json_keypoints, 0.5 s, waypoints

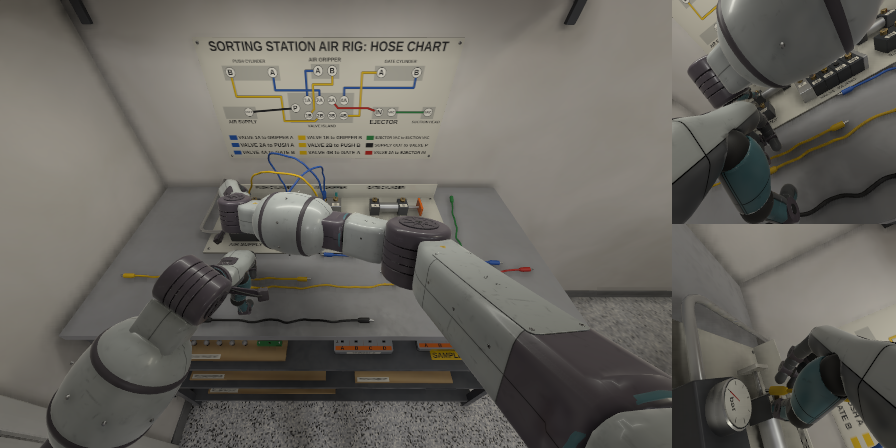R 822 302 77, 64 -19 -75, 65 65 39, 23, tips 22 36 153, 34 79 154, 9 79 155. L 467 209 87, 5 0 -100, -99 -9 -5, 35, tips 23 -20 140, 23 -96 142, 9 -54 93. Base. Head 0 45. Camera 118 1 665, 71 0 -71, 0 -100 0
{"right": {"points": [745.1, 324.5, 166.3, 808.0, 288.3, 68.4, 835.6, 316.0, 85.1], "thumb": [21.5, 36.5, 153.5], "index": [33.5, 79.5, 154.4], "middle": [8.7, 79.3, 154.6]}, "left": {"points": [460.6, 209.3, 207.3, 439.7, 206.6, 86.1, 494.2, 211.8, 88.9], "thumb": [22.6, -19.8, 139.9], "index": [23.0, -96.1, 141.6], "middle": [8.8, -54.0, 93.2]}, "base": [0.0, 0.0, 0.000], "head": [-0.001, 0.785]}

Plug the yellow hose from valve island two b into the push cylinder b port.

{"right": {"points": [743.5, 326.0, 162.3, 810.0, 292.7, 66.7, 831.1, 314.0, 79.5], "thumb": [21.5, 42.5, 153.5], "index": [33.5, 75.5, 154.4], "middle": [8.7, 74.2, 154.7]}, "left": {"points": [460.6, 208.8, 207.6, 439.6, 206.2, 86.3, 494.3, 211.3, 89.2], "thumb": [22.3, -19.6, 140.1], "index": [23.2, -96.7, 141.4], "middle": [8.9, -54.0, 93.3]}}
